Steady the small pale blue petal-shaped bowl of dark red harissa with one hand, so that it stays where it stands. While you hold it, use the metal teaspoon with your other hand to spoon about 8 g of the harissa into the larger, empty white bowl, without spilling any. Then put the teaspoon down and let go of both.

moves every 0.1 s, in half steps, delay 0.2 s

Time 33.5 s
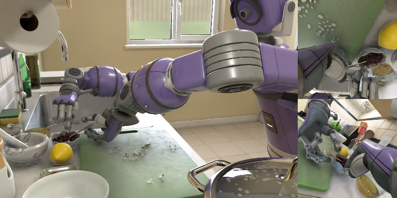C516 R438579448502587450503450413000t515538624i517552626m506544568r490541561e502555516 L454576449415508551479404480024t515473625i523434626m507434625r490460566e535517372

L500502500499500501500i500507499m500505500
Lt500495500i500507500m500506500
Lt500495500i500506500m500506500
Lt500495500i500506500m500506500
Lt500495500i500506500m500506500
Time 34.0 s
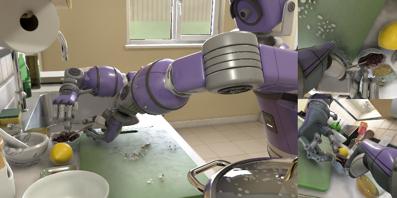C516 R438579448502587450503450413000t515538624i517552626m506544568r490541561e502555516 L454576449415508551479404481011t515467625i524442626m506439626r490460566e535517371

Lt500495500m500506500
Lt500498499i499503499m500501499
Lt500492497i498505498m499503498r500500499
Lt501485494i497508496m499505496r500500497
Lt502482493i497509496m499507496
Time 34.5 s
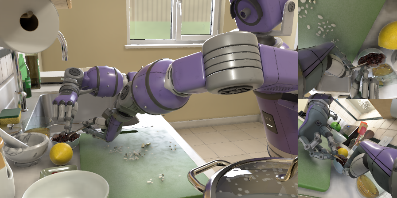C516 R438579448502587450503450413000t515538624i517552626m506544568r490541561e502555516 L454576449415508551480404480000t515462625i525448626m507447626r490460566e535517371

Lr500500497
Li498510496r500500497
Lt502484494
Lr500499497
hold
